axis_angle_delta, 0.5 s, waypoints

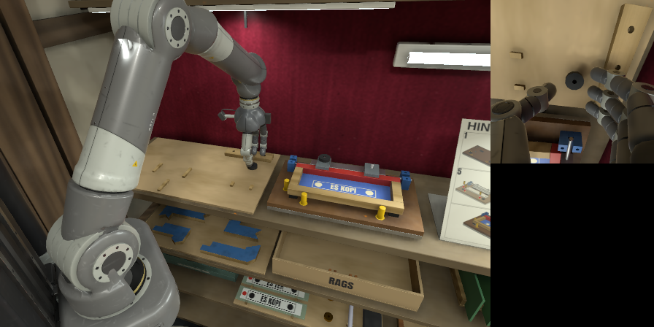R 555 274 69, 0 0 -100, 72 69 0, 47, tips 0 -37 176, 30 35 178, 0 34 178, -30 34 178. Camera 116 -448 582, 42 73 -54, 85 -52 -5

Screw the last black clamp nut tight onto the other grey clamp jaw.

position: -0.1 0.0 -3.5; rotation: -0.02 0.04 -1.00 1.9; gripper: 4.8; thumb: 0.0 0.0 0.0; index: 0.0 0.1 0.0; middle: 0.0 0.1 0.0; ring: 0.0 0.0 0.0
